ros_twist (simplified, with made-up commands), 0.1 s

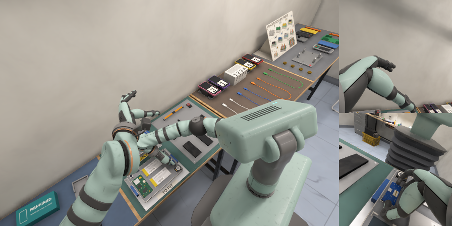R 430 -56 20, -6 -40 -92, -99 16 -1, 29, tips 17 12 91, 18 69 91, 5 37 53. L 390 48 563, 7 -93 -37, -97 2 -24, 81, tips 13 10 103, 18 -89 104, 3 -89 105. Base. Camera 58 286 942, 48 -49 -73, -76 -64 -7

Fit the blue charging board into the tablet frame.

right_twist: {linear: {x: 0.000, y: 0.004, z: 0.034}, angular: {x: 0.00, y: 0.00, z: 0.00}}
right_gripper: {position: 0.014}
right_thumb: {thumb_x: 0.000, thumb_y: 0.000, thumb_z: 0.000}
right_index: {index_x: 0.000, index_y: 0.000, index_z: 0.000}
right_middle: {middle_x: 0.000, middle_y: 0.000, middle_z: 0.000}
left_twist: {linear: {x: 0.006, y: -0.003, z: -0.002}, angular: {x: 0.00, y: 0.00, z: 0.00}}
left_gripper: {position: 0.081}
left_thumb: {thumb_x: 0.000, thumb_y: 0.000, thumb_z: 0.000}
left_index: {index_x: 0.000, index_y: 0.000, index_z: 0.000}
left_middle: {middle_x: 0.000, middle_y: 0.000, middle_z: 0.000}
cmd_vel: {linear: {x: 0.000, y: 0.000}, angular: {z: 0.00}}
